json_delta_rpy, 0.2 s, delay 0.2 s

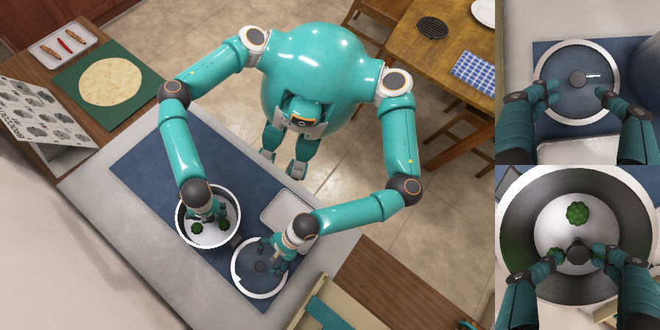R 581 -179 177, -1 3 -100, -49 87 3, 42, tips 0 -30 145, 12 29 147, -12 29 146. L 636 45 93, 41 -23 -88, -47 -88 1, 51, tips 0 34 145, 12 -33 147, -12 -33 147. Base. Camera 731 -32 1028, -39 -10 -92, -33 94 4

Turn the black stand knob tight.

{"right": {"position": {"x": 0.1, "y": 0.5, "z": -0.1}, "rotation": {"roll": -0.5, "pitch": 0.4, "yaw": 25.9}}}
